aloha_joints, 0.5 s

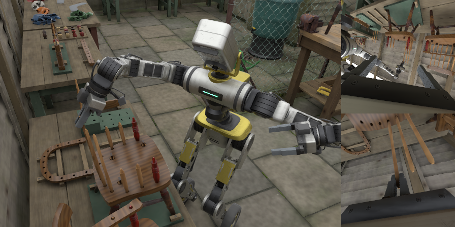R joints 114 15 -85 48 69 -98 60, 638 -197 532, 48 -29 -83, 52 85 0, 9. L joints 130 122 -94 122 148 -84 -48, 254 328 474, 38 -86 -34, 91 41 0, 110. Torso joints 312. Base. Camera 1049 451 1089, -67 -47 -58, -59 81 3
[2.262, 2.132, -1.635, 2.125, 2.578, -1.469, -0.835, 1.00, 1.987, 0.257, -1.475, 0.844, 1.201, -1.713, 1.039, 0.08, 0.312, 0.000, 0.000, 0.000]

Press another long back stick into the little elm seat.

[2.261, 2.134, -1.637, 2.126, 2.577, -1.469, -0.838, 1.00, 1.954, 0.316, -1.511, 0.966, 1.226, -1.688, 1.107, 0.00, 0.313, 0.000, 0.000, 0.000]
